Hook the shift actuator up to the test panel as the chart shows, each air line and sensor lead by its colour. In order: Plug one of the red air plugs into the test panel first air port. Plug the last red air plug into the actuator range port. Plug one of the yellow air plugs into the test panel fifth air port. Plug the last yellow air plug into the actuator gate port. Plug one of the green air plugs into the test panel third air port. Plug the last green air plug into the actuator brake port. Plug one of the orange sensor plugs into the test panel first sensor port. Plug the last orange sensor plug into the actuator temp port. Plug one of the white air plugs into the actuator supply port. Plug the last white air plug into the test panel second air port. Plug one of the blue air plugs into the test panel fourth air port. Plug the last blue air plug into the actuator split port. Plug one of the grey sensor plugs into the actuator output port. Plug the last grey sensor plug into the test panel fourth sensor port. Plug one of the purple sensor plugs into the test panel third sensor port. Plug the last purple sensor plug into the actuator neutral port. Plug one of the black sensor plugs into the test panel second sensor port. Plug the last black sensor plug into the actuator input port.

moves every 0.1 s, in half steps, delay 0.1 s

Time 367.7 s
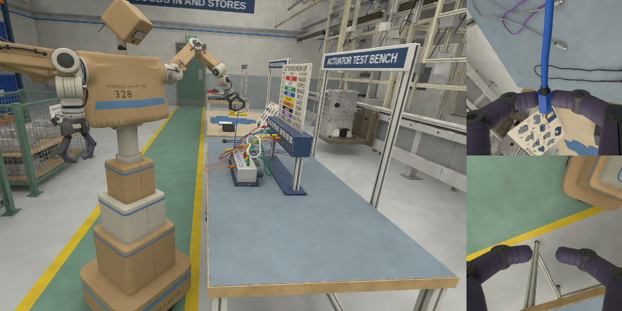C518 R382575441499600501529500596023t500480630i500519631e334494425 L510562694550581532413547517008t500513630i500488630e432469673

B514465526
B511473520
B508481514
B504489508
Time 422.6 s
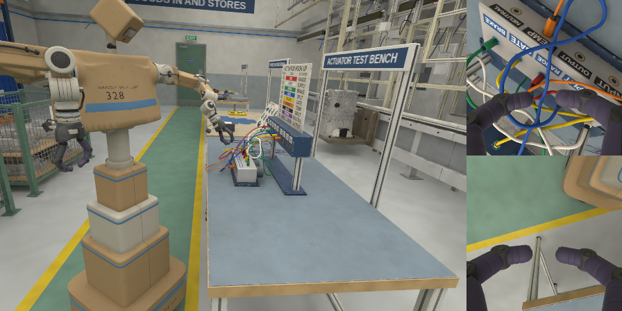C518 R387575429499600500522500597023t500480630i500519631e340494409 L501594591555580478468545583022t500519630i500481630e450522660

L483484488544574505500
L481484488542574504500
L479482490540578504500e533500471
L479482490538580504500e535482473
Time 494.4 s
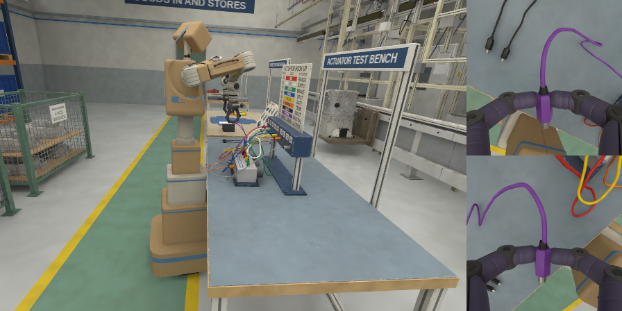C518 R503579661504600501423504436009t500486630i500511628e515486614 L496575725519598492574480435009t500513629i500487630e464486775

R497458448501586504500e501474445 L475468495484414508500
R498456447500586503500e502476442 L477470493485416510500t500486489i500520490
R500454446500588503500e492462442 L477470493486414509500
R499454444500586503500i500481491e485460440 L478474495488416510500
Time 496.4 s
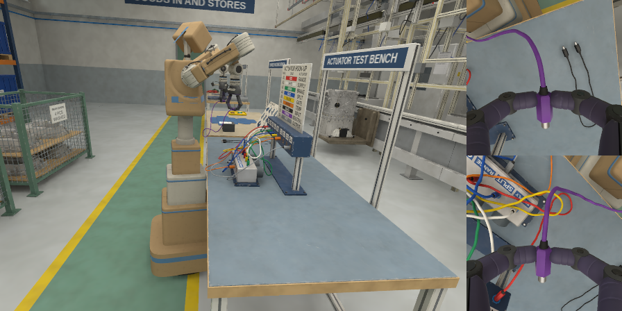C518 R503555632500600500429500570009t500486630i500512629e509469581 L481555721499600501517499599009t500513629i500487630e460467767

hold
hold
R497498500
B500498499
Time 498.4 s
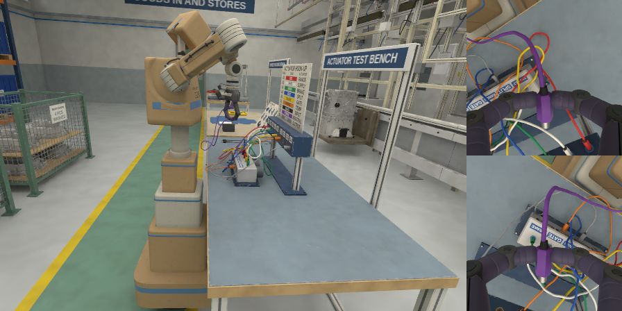C518 R500555549500600500445500583009t500487629i500512629e496469499 L497555641500600501537499593009t500513629i500487630e485467692

B501487494
B503477490
B504465485
B505454480
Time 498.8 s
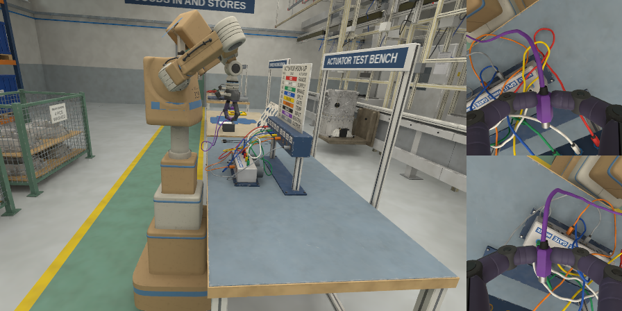C518 R500555542500600499447501585009t500487629i500512629e494469487 L499555634500600500539500592009t500513629i500487630e490467679

B506445476
B506438474
B506435472
B506435472
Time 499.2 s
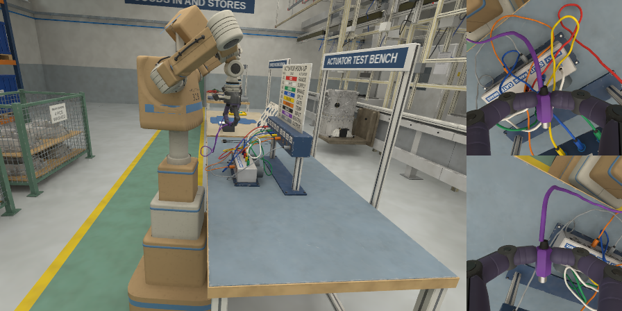C518 R500555512500600500453500588009t500487629i500512629e490469457 L506555604500600501545499589009t500513629i500487630e500467650

B506437473
B506441475
B505448478
B504459482
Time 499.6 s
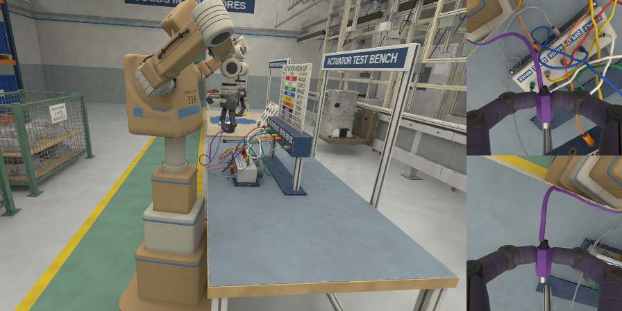C518 R497555481500600500460500592009t500487629i500512629e483469429 L510555572500600501552499585009t500513629i500487630e507467620

B503469486
B502481492
hold
hold
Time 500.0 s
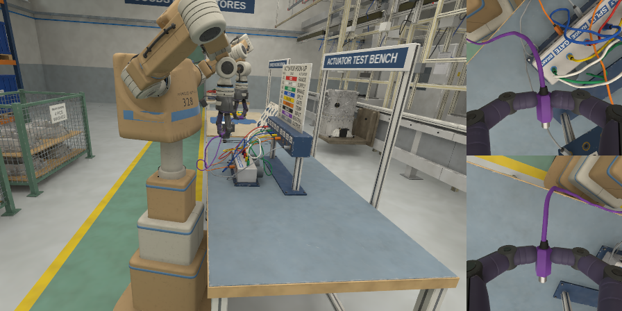C518 R495555468500600500463500593009t500487629i500512629e480469420 L511555558500600501555499584009t500513629i500487630e509467611

hold
Li500521488
hold
hold
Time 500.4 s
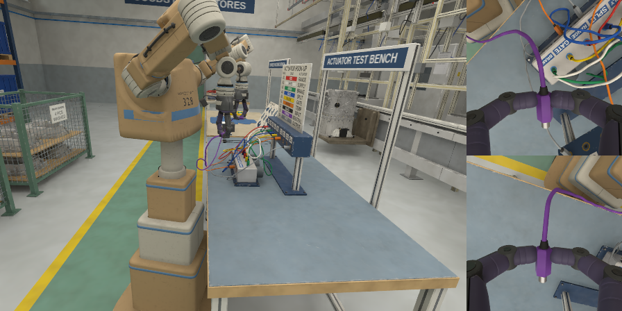C518 R495555468500600500463500593009t500487629i500512629e480469419 L511555559500600501555499584009t500513629i500487630e509467610

hold
hold
hold
Rt500516486i500482492
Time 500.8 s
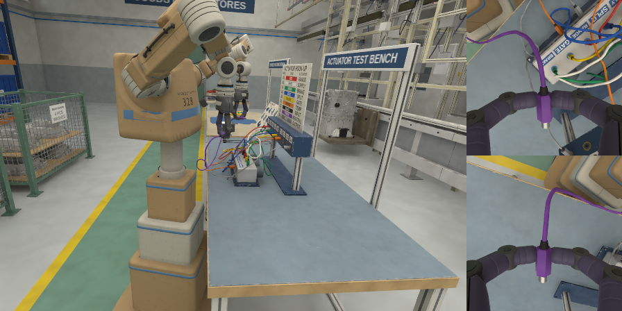C518 R495555468500600500463500593009t500487629i500512629e480469419 L511555559500600501555499584009t500513629i500487630e509467610

hold
hold
hold
Rt500514489i500480490
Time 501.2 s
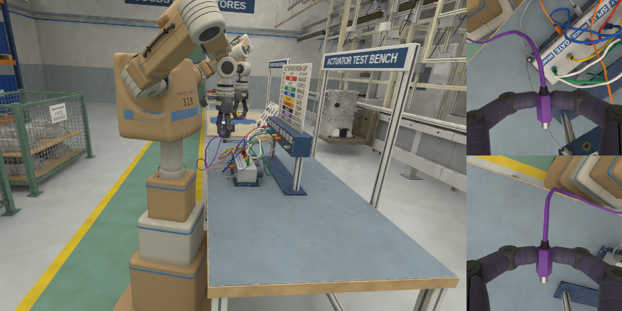C518 R495555468500600500463500593010t500488628i500513631e480469419 L511555559500600501555499584009t500513629i500487630e509467610

Ri500479488
hold
L506500497500498500500
L534510491500490500500
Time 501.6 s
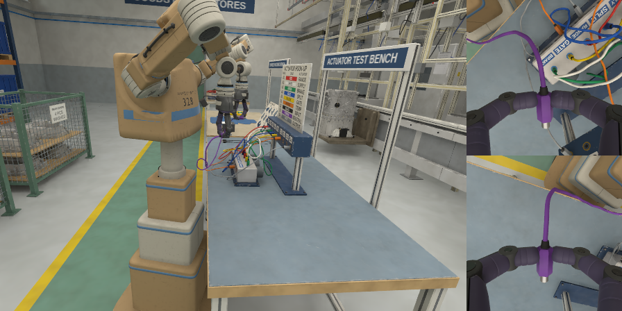C518 R495555468500600500463500593009t500488627i500513631e480469419 L511555559500600501554499584009t500513629i500487630e509467610

L563522483500482500500
L586528477500470500500
L597532474500462500500
L602534472499456497500
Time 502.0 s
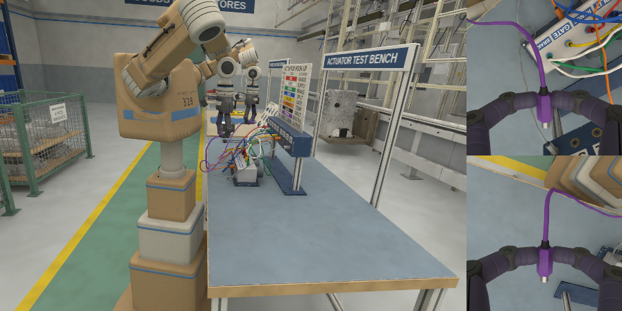C518 R495555468500600500463500593009t500488627i500513631e480469419 L526560555498600501540500592009t500513629i500487630e513472605

Rt500513491i500478487 L600538473499454497500e523538442
L595546477499454497500e521542439
L583554484499458497500
L565562493499466497500
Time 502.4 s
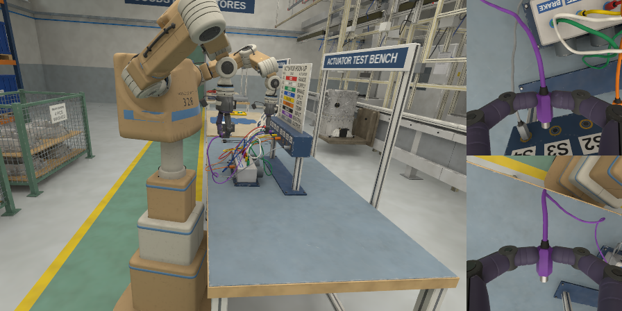C518 R495555468500600500463500593009t500488628i500513631e480469419 L548571549497600500505500600009t500513629i500487630e519483590

L546562502499476497500
L537550506500484496500
L531534505499490497500
L517516502499496497500
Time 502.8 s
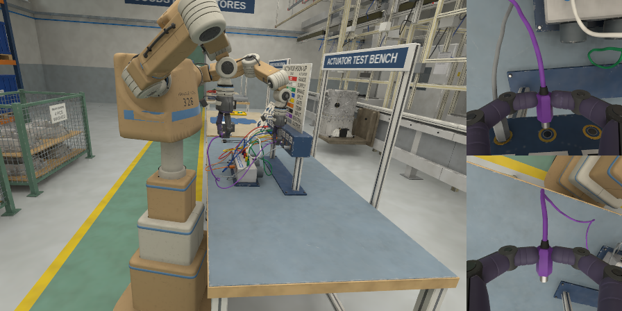C518 R495555468500600500463500593009t500488628i500513631e480469419 L558582549498600500492500600009t500513629i500487630e521492585

L504504502
Rt500513492i500478486
hold
hold
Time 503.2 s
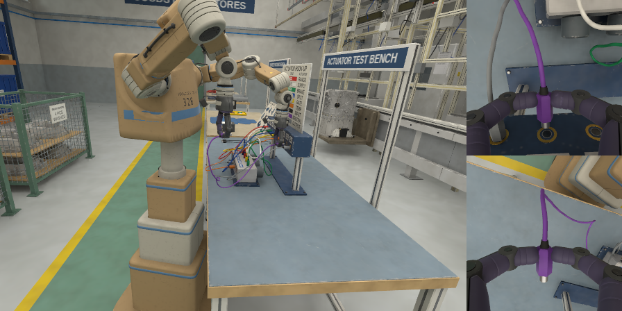C518 R495555468500600500463500593009t500488628i500513631e480469419 L558583549498600500491500600009t500513629i500487630e521493585

hold
hold
L496498500
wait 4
Ri500478485
hold
L503496504
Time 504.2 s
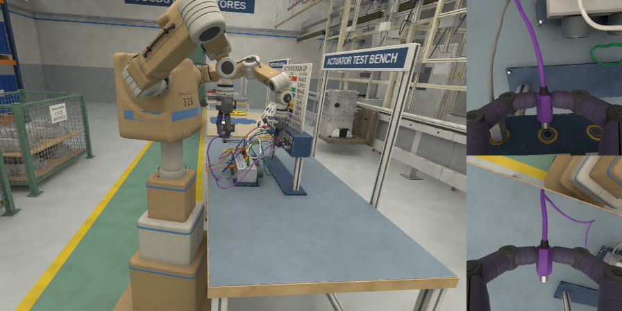C518 R495555468500600500463500593009t500488628i500513631e480469419 L558583549499600500491500600009t500513629i500487630e521493585

L509496505500498500500
L511496506
L509498505
L507498504
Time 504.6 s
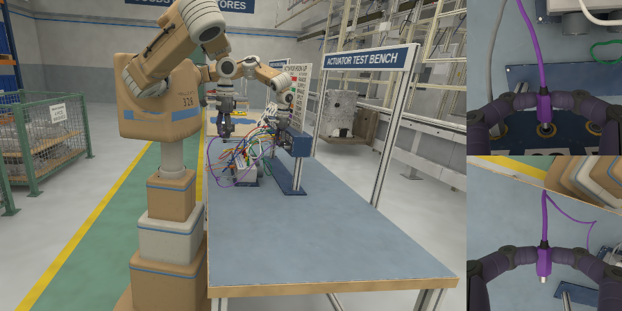C518 R495555468500600500463500593009t500487629i500512630e480469419 L560583549498600500490500600009t500513629i500487630e521493583

L505498503
L505496503
hold
hold
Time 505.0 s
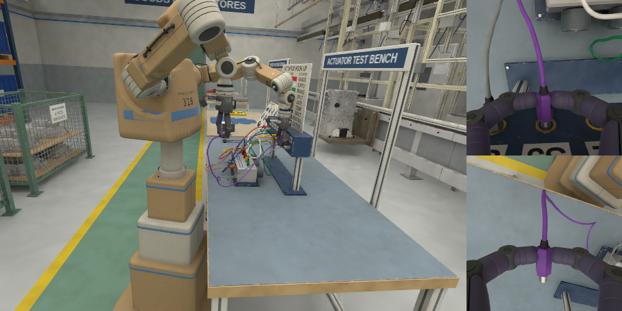C518 R495555468500600500463500593009t500487629i500512630e480469419 L562583550498600500490500600009t500513629i500487630e521494581

hold
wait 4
L503494504
L507494504
L512492504
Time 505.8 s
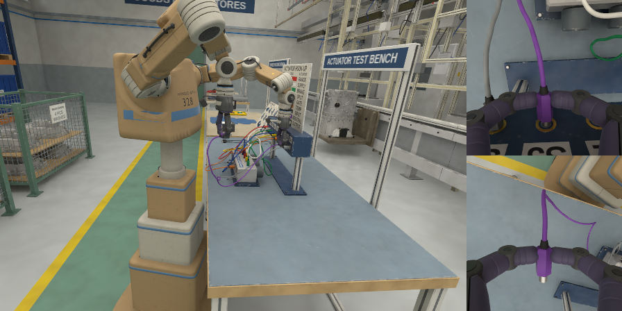C518 R495555468500600500463500593009t500487629i500512630e480469419 L562583550498600500490500600009t500513629i500487630e521494581

L512494504
L513494505
L515494506
L515494506
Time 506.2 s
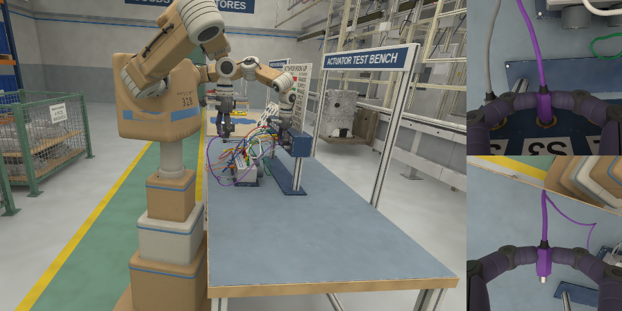C518 R495555468500600500463500593009t500487629i500512630e480469419 L563582550498600500490500600009t500513629i500487630e521495579

hold
hold
hold
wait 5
L498496504
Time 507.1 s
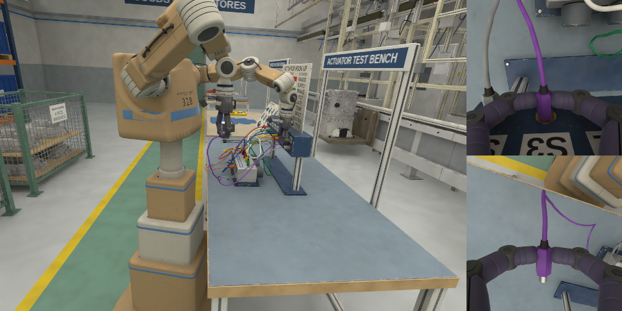C518 R495555468500600500463500593009t500487629i500512630e480469419 L564582550498600500490500600009t500513629i500488630e521495578

L492496503
L492496503
L492496503t500486491i500521487
hold
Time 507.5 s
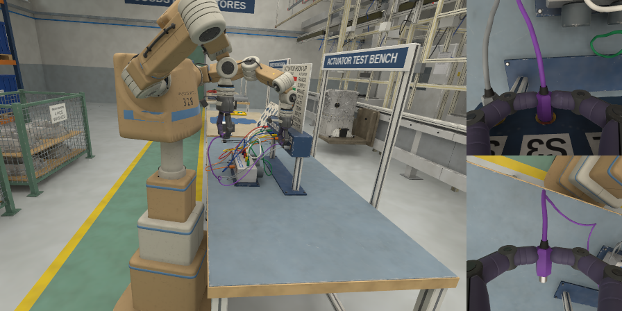C518 R495555468500600500463500593009t500487629i500512630e480469419 L564582550498600500490500600009t500513629i500488630e521495580

hold
Lt500489494i500516491
Rt500513492 Lt500496498i500506498
Lt500501500i500499500
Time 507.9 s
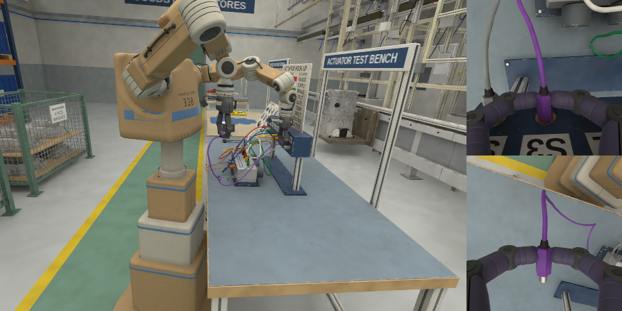C518 R495555468500600500463500593009t500487629i500512630e480469419 L564582550498600500490500600009t500513629i500487630e521494581

Lt500503499i500497500
Lt500505500i500496500
L495498502t500506500i500494500
hold
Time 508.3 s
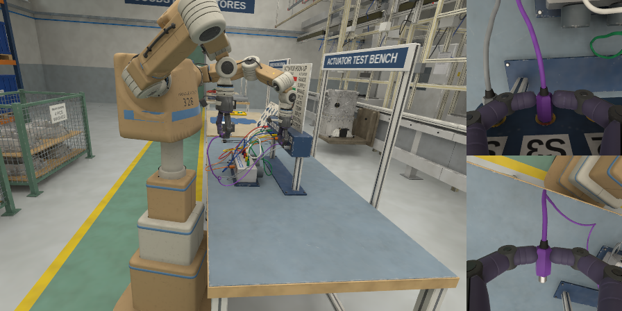C518 R495555468500600500463500593009t500487629i500512629e480469419 L563582550498600500490500600017t500518629i500484630e521494581

Lt500502500i500497500
hold
Li500498501
hold
Li500497501
hold
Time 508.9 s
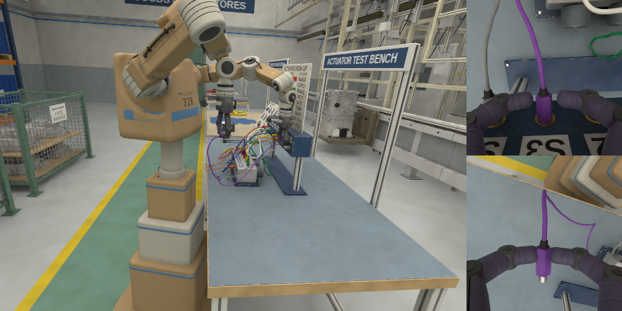C518 R495555468500600500463500593009t500487629i500512629e480469419 L563582550498600500490500600023t500521629i500481630e521494581

hold
R500514496500502500500 L493462501
R502530492500504500500 L483428502500504500500
R503540490500506500500 L457422518493520501500i500499500
R503542490500506500500 L430436536487540500500i500501500e487440613
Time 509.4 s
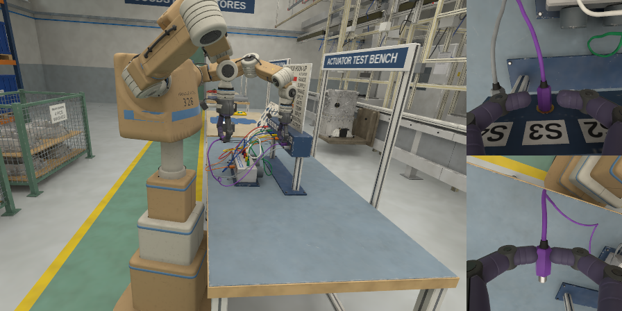C518 R496558467500600500464500593009t500487629i500512629e481471419 L562575550499600500492500600025t500521629i500479631e520489583

R504542493499506497500 L421458556485558494500e478452628
R504542493499508497500 L425480567488572494500
R506542489500510500500 L435494565491580491500
R506542488500510500500 L445500559494582490500
